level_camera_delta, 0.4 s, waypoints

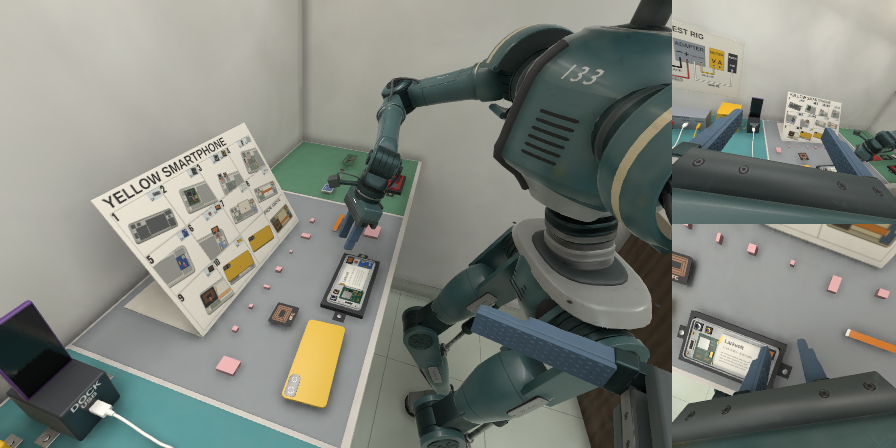R 53 488 631, -31 95 -8, -25 0 97, 37. L 82 177 89, -84 7 54, 54 -5 84, 110. Base. Camera 546, 3 58 82, 100 -6 0

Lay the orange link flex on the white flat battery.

R492499560500445500500 L500500500 B500500500
